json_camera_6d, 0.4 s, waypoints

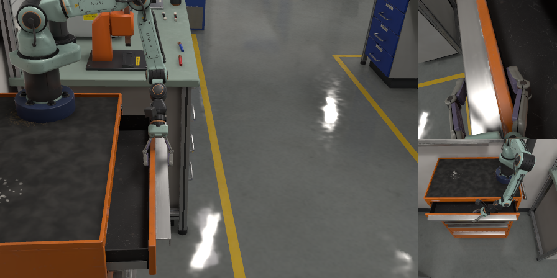R -139 62 1342, 3 96 -26, -99 0 -11, 54. Camera 1690, 5 -85 -53
{"arm": {"position": [-0.139, 0.062, 1.342], "rotation": [0.105, -0.263, -0.959, -0.994, -0.003, -0.108], "gripper": 0.054}}

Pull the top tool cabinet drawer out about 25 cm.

{"arm": {"position": [-0.034, 0.061, 1.353], "rotation": [0.103, -0.264, -0.959, -0.994, 0.006, -0.108], "gripper": 0.044}}
